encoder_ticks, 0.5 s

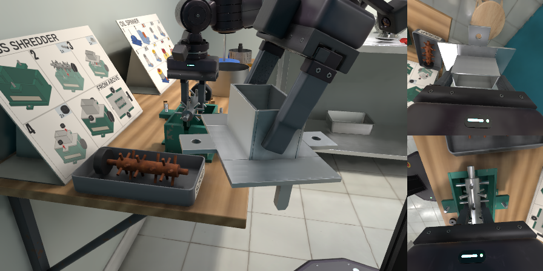R joints 10 -1 -9 77 -3 -86 117, 500 -158 104, 0 -1 -100, 97 -26 1, 25. L joints -13 4 6 119 -36 -82 39, 448 233 234, 39 3 -92, -9 100 0, 86. Torso joints 946. Base. Camera 529 514 351, -7 -90 -43, -100 8 1
2163,2037,1945,2920,2014,1065,3383,25,1903,2094,2115,3405,1634,1116,2487,86,946,0,0,2048

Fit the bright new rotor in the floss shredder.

2176,2033,1954,2875,2015,1090,3375,14,1902,2094,2116,3407,1633,1115,2487,74,946,0,0,2048
